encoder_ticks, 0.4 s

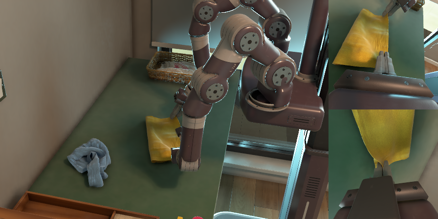R joints -12 43 58 89 0 -41 -96, 408 -113 809, 50 11 -86, 81 28 51, 6. L joints 29 45 92 40 -105 -61 -174, 325 119 815, 24 -84 -49, -95 -30 6, 2. Torso joints 801. Base. Camera 127 1312 1744, 19 -83 -53, -97 -24 2
1910,2540,2713,3060,2046,1579,957,6,2378,2565,3097,2501,859,1352,72,2,801,0,0,2048

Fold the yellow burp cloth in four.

1910,2539,2713,3060,2046,1580,956,24,2378,2562,3103,2500,865,1352,72,29,801,0,0,2048
